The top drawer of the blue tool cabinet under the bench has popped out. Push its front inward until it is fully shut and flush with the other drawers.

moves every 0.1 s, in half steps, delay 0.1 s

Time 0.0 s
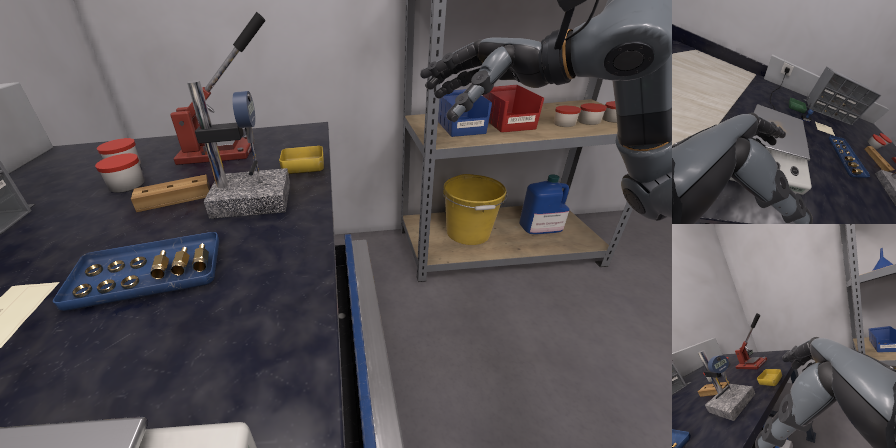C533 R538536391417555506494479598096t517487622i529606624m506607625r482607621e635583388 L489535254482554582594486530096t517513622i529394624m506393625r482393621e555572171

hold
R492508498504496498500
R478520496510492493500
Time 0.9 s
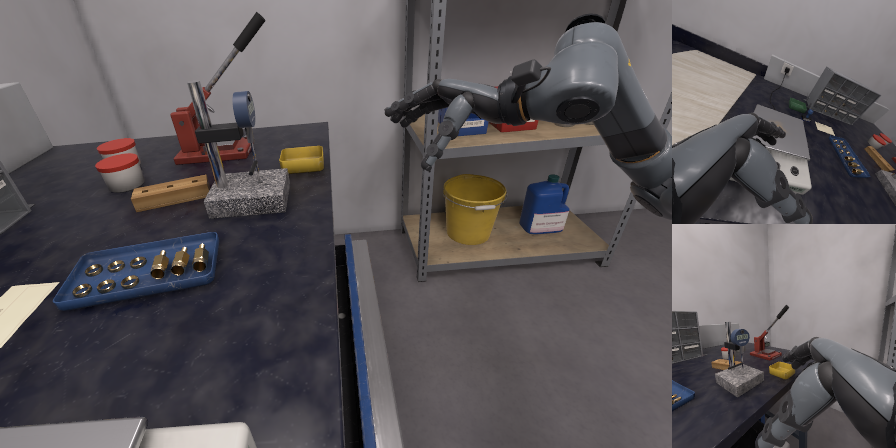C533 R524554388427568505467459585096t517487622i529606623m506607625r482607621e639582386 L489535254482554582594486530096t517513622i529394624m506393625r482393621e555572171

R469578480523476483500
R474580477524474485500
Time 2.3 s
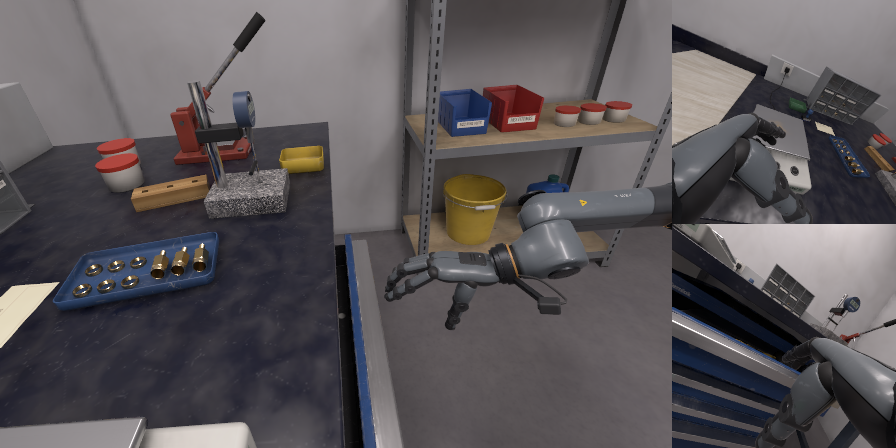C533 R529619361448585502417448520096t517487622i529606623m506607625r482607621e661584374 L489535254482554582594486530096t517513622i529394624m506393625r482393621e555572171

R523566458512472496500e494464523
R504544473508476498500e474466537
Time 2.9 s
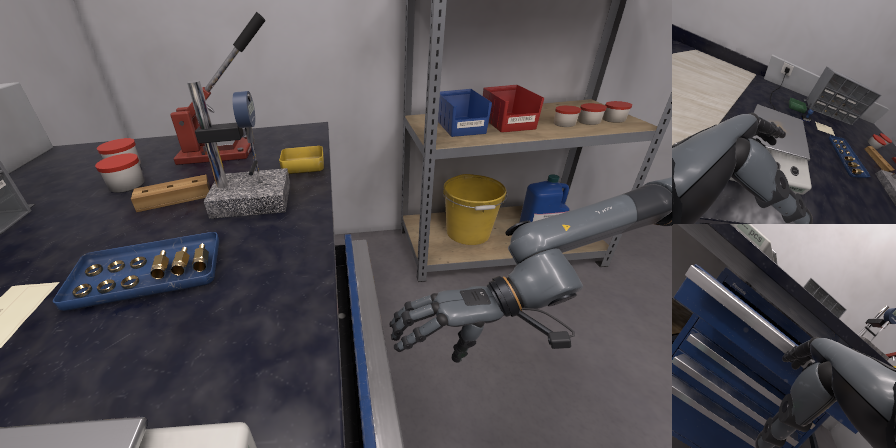C533 R528632353450587499413450497096t517487622i529606623m506607625r482607621e655580380 L489535254482554582594486530096t517513622i529394624m506393625r482393621e555572171

R463500499
R454500500
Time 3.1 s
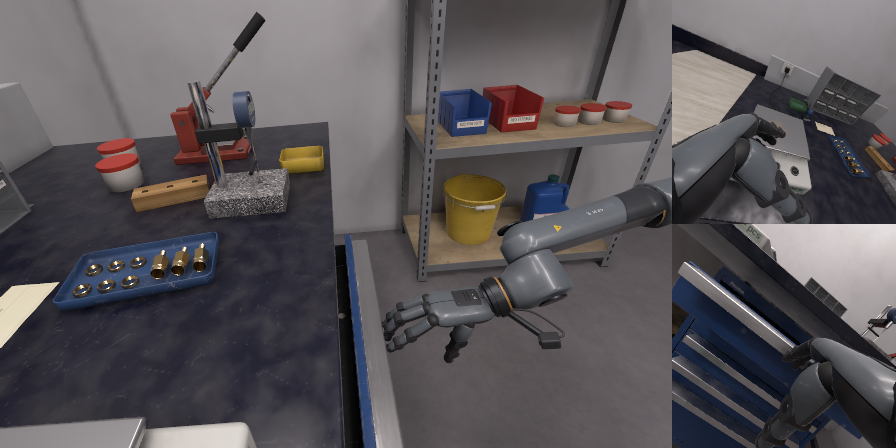C533 R526632353450587499413450497096t517487622i529605624m506606625r482607621e653581381 L489535254482554582594486530096t517513622i529394624m506393625r482393621e555572171

R443500499
R436500498m500503500
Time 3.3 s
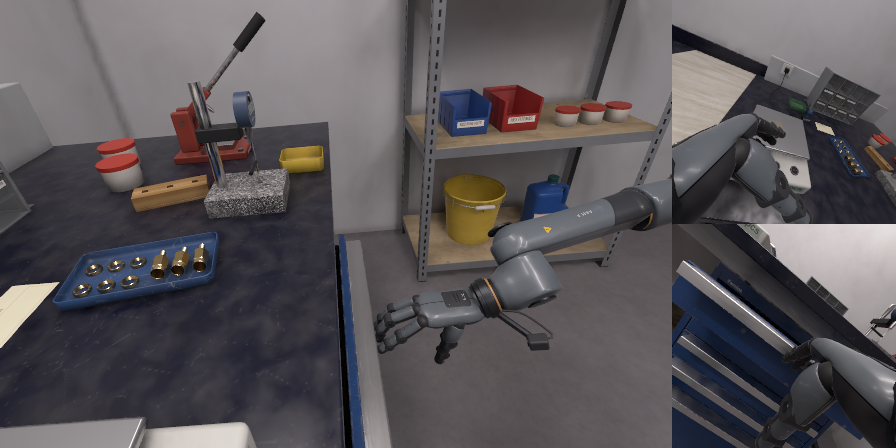C533 R521632352450587499413450497096t517487622i529604624m506604625r482606621e649583382 L489535254482554582594486530096t517513622i529394624m506393625r482393621e555572171

R436500498i500503499m500504500
R442498497m500504499r500502499 L500500500
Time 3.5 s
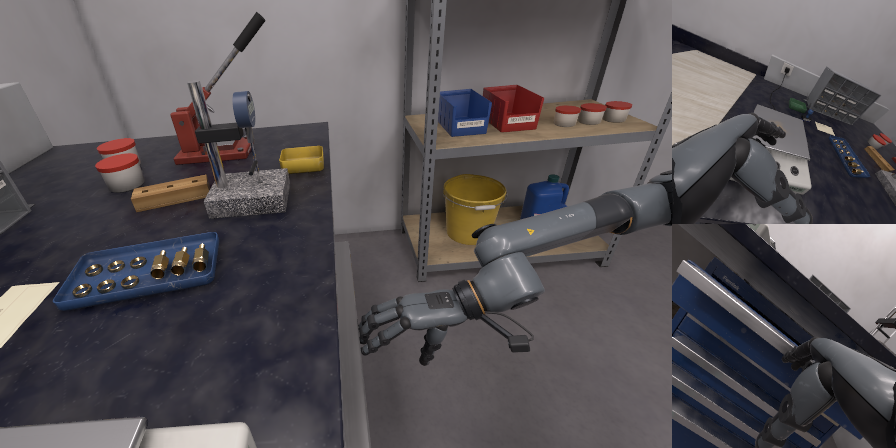C533 R514632352450587499413450497096t517487622i529605624m506605625r482606621e643586384 L489535254482554582594486530096t517513622i529394624m506393625r482393621e555572171

R451498497m500505499
R458498498i500503499r500501500
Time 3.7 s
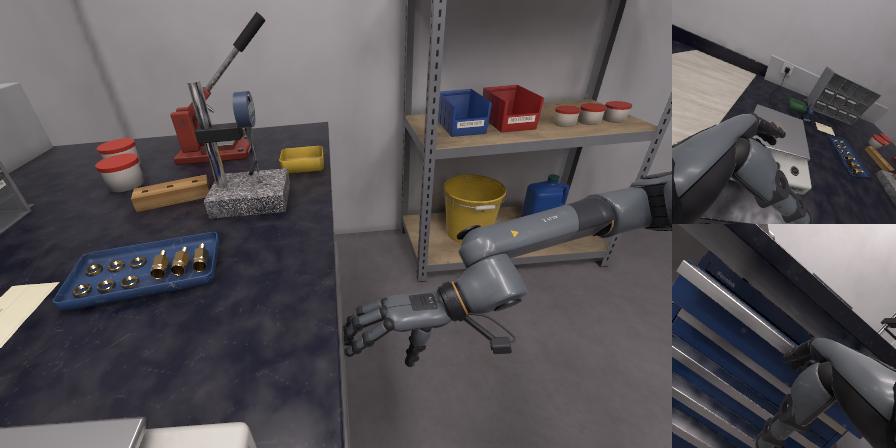C533 R508632352450587499413450498096t517487622i529605624m506605625r482607621e636588385 L489535254482554582594486530096t517513622i529394624m506393625r482393621e555572171

R467498497m500505499
R474498498
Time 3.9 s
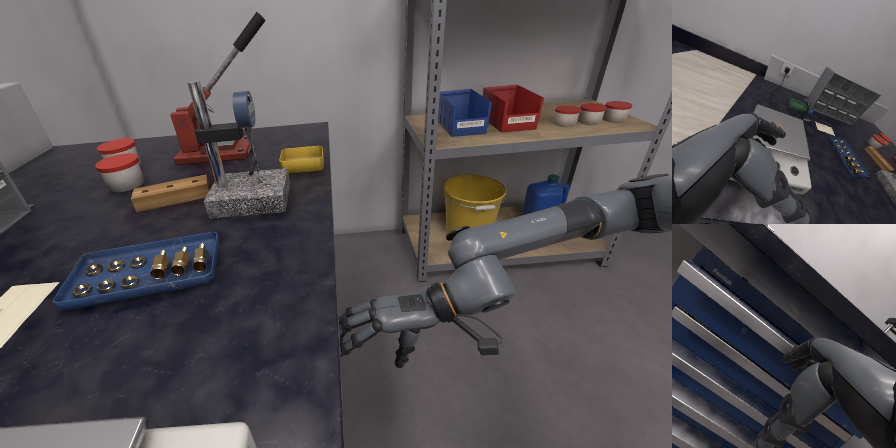C533 R503632352451587499413451498096t517487622i529606624m506606625r482607621e630590385 L489535254482554582594486530096t517513622i529394624m506393625r482393621e555572171

R483498498m500505499
hold
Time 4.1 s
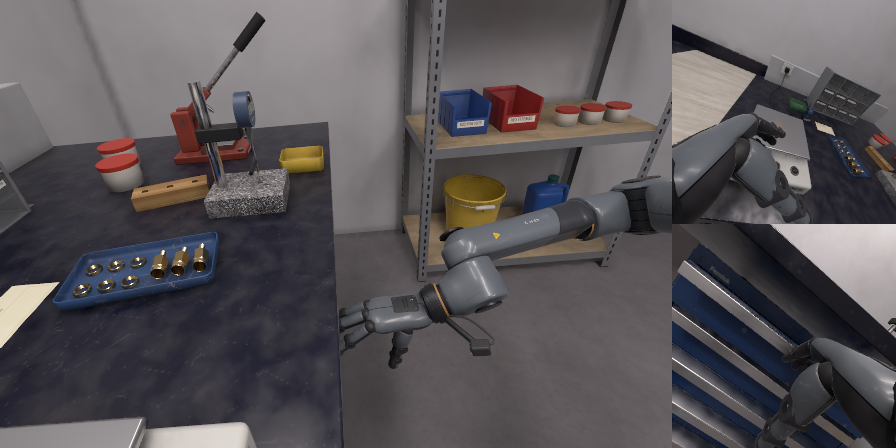C533 R501632352450587499413450498096t517487622i529606623m506606625r482607621e629590386 L489535254482554582594486530096t517513622i529394624m506393625r482393621e555572171

hold
hold
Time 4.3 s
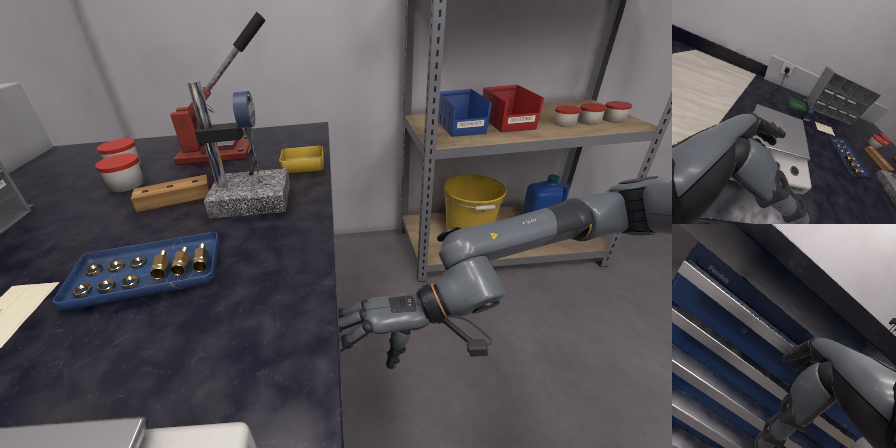C533 R501632352450587499413450498096t517487622i529606623m506607625r482607621e628590386 L489535254482554582594486530096t517513622i529394624m506393625r482393621e555572171

R497498499m500505499
R493498499
R488498499 L499500498
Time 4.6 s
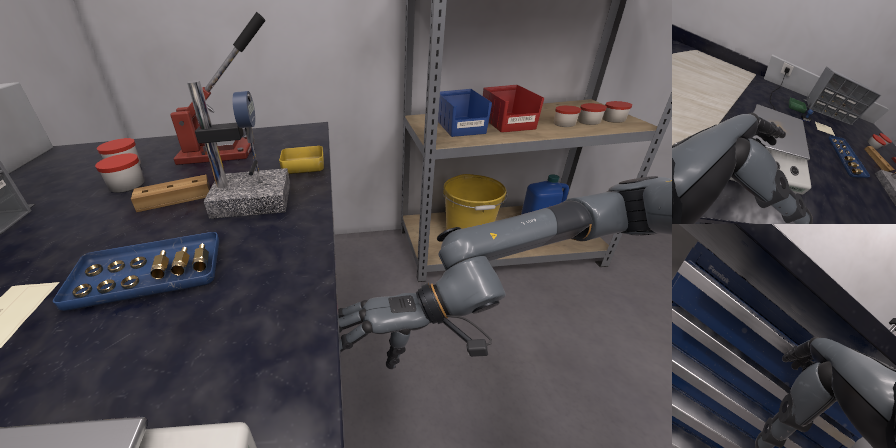C533 R500632352450587499413450498096t517487622i529606623m506606625r482607621e628590386 L489535254482554582594486530096t517513622i529394624m506393625r482393621e555572171

R487498498
R487498498
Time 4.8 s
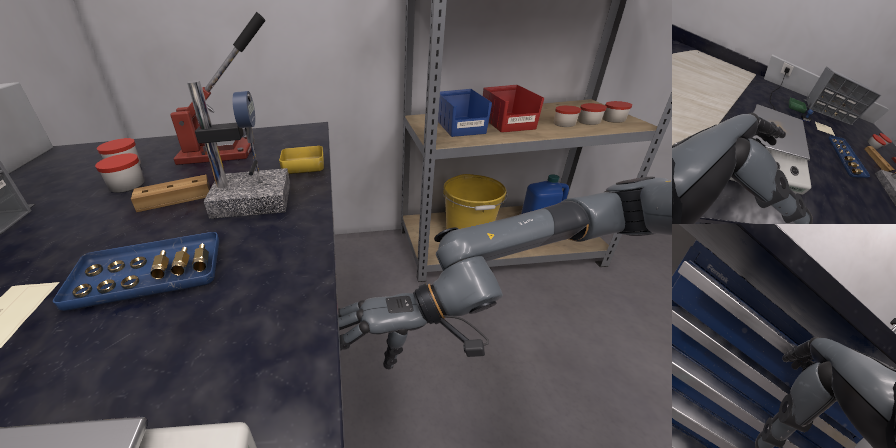C533 R499632352450587499413450498096t517487622i529607623m506609625r482607621e626590386 L489535254482554582594486530096t517513622i529394624m506393625r482393621e555572171

R490500499m500502499
R491500500i500499500m500497500
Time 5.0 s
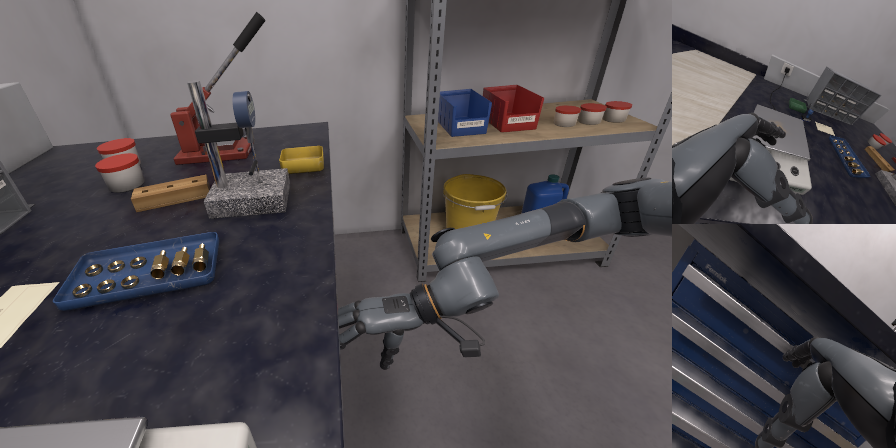C533 R497632351450587499413450497096t517487622i529608623m506611624r482607621e624591386 L489535254482554582594486530096t517513622i529394624m506393625r482393621e555572171

R489500501i500498501
R488500499m500497501
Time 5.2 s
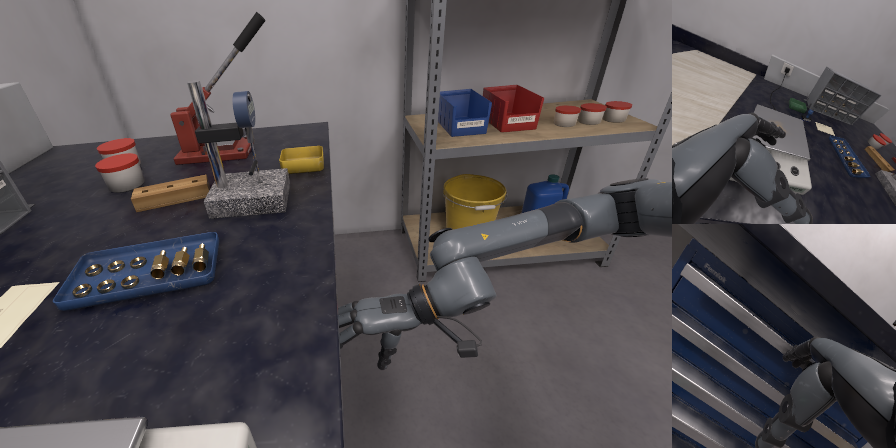C533 R497632351450587499413450497096t517487622i529607623m506609624r482607621e624591386 L489535254482554582594486530096t517513622i529394624m506393625r482393621e555572171

R488500499
R487502500
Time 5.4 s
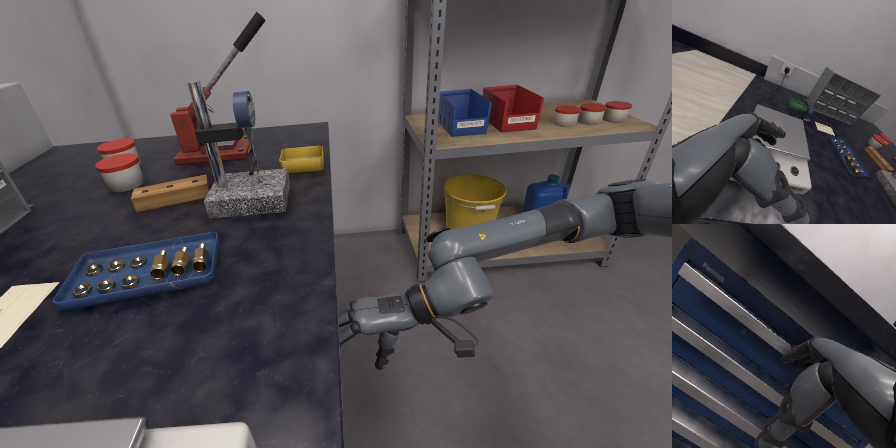C533 R496631351450586499414450498096t517487622i529604624m506605625r482606622e623591386 L489535254482554582594486530096t517513622i529394624m506393625r482393621e555572171

R501502502i500503499
Rm500504500 L496502500
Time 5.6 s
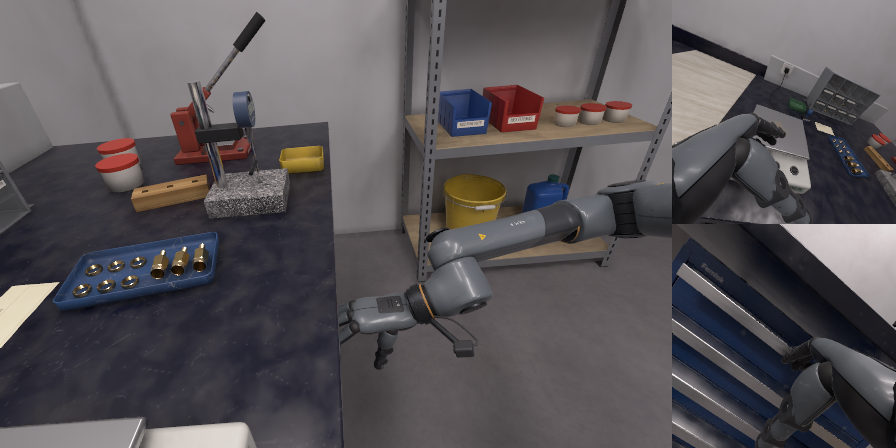C533 R495631352449586499414449498096t517487622i529603625m506604625r482605622e623591386 L490535254482554582594486530096t517513622i529394624m506393625r482393621e555572171

Ri500503499
hold
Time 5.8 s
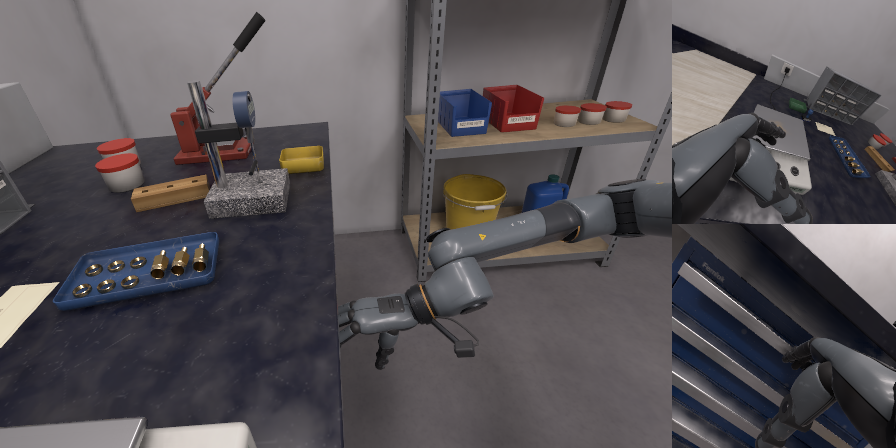C533 R496631352450586499414450497096t517487622i529605624m506606625r482607621e623591386 L489535254482554582594486530096t517513622i529394624m506393625r482393621e555572171

Rm500502499
Ri500503499m500503499
R506502499
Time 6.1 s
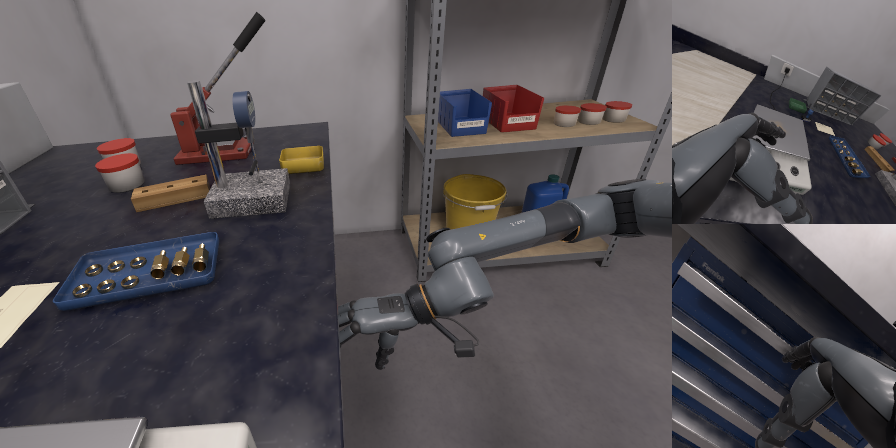C533 R496631352450587499414450498096t517487622i529605624m506606625r482607621e623591386 L489535254482554582594486530096t517513622i529394624m506393625r482393621e555572171

R525500500
R547496502i500501500m500501500
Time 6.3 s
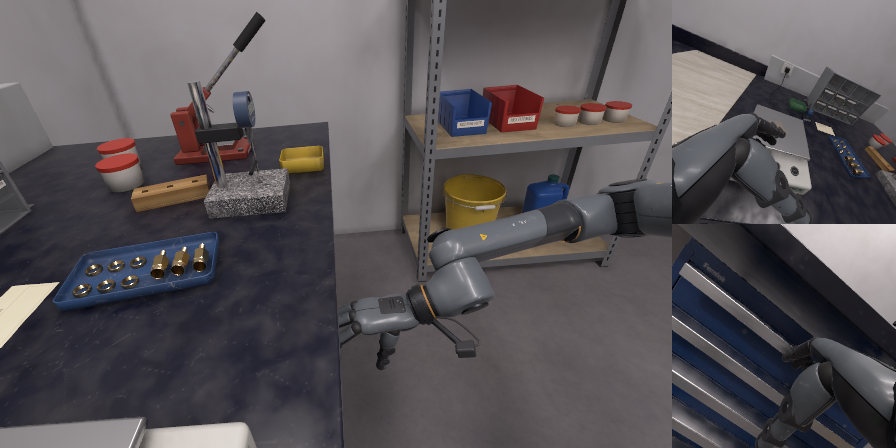C533 R497632351450587499413450498096t517487622i529607623m506608624r482607621e623591386 L489535254482554582594486530096t517513622i529394624m506393625r482393621e555572171

R568492504i500499500m500499500 L502500499
R579488503
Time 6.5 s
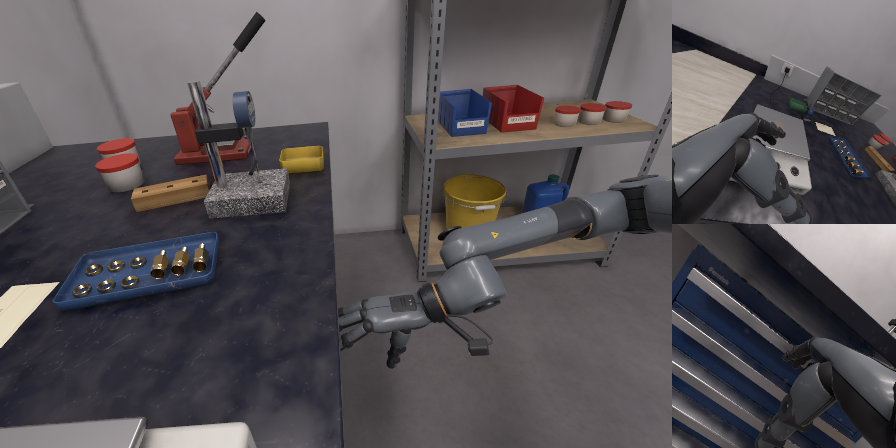C533 R503631352450587499413450497096t517487622i529607623m506609624r482607621e628590386 L489535254482554582594486530096t517513622i529394624m506393625r482393621e555572171

R581482502
R573478501
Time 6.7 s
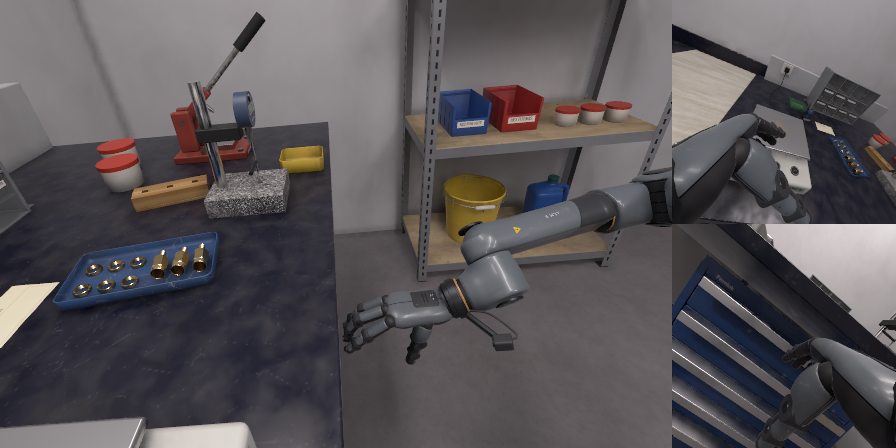C533 R512630352450587499413450497096t517487622i529606623m506608624r482607621e636586385 L489535254482554582594486530096t517513622i529394624m506393625r482393621e555572171

R560478502
R542482502
